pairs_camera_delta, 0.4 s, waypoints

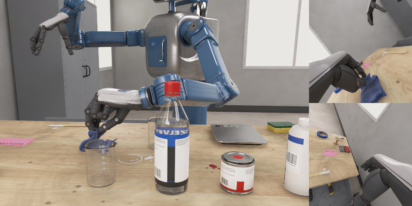R -489 -251 1232, 0 98 18, -77 12 -62, 136, tips 21 -15 175, 30 148 177, 6 149 178, -18 150 173, -40 147 146. L -187 80 827, -55 79 27, 80 59 -8, 0, tips 20 -55 176, 34 -74 178, 4 -72 177, -14 -61 79, -31 -59 72. Camera 1199, 0 -98 -18

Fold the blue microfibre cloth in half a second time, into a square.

R: position x=+0 y=+0 z=+0 | L: position x=+20 y=+19 z=+1 rotation rx=-0.8 ry=+0.5 rz=-2.5 thumb thumb_x=+6 thumb_y=-38 thumb_z=-18 index index_x=-5 index_y=+20 index_z=-9 middle middle_x=+3 middle_y=+18 middle_z=-10 ring ring_x=-1 ring_y=+0 ring_z=+0 little little_x=+1 little_y=+0 little_z=+1
